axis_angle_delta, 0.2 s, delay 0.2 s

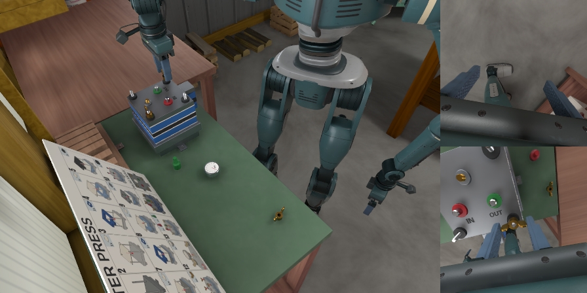R 298 -382 1037, 0 -1 -100, -49 -87 1, 43. L 97 327 495, -1 -1 -100, 99 -17 0, 110. Camera 853 134 1533, -55 -35 -75, -46 88 -7

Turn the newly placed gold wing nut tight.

right position: 0.0 0.0 0.0; rotation: -0.01 0.01 -1.00 11.4; gripper: 5.8
left position: 0.0 0.0 0.0
